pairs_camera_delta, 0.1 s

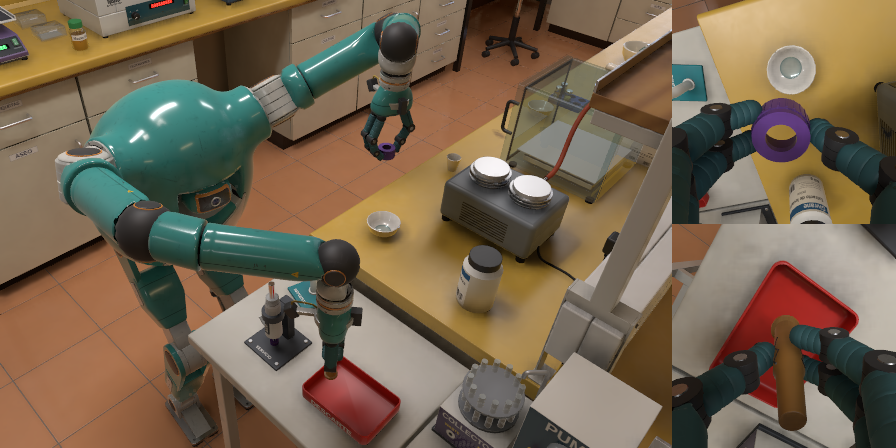R -7 239 1045, -3 77 64, 8 -64 77, 8, tips 0 -13 145, 12 12 146, -12 12 147. L 109 -161 1256, -4 77 64, 88 -28 39, 28, tips 0 23 145, 12 -22 146, -12 -23 146. Base. Camera 968, 3 -77 -64

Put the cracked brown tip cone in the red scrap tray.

R: position x=+1 y=+18 z=+13 rotation rx=-0.2 ry=+0.1 rz=-0.2 grip=-8 thumb thumb_x=+0 thumb_y=+10 thumb_z=-4 index index_x=+0 index_y=-9 index_z=-3 middle middle_x=+0 middle_y=-10 middle_z=-3 | L: position x=+0 y=+0 z=+0 grip=-15 thumb thumb_x=+0 thumb_y=-21 thumb_z=-8 index index_x=+0 index_y=+16 index_z=-5 middle middle_x=+0 middle_y=+16 middle_z=-6 | base forward=+0 left=+0 turn_left=+0.0
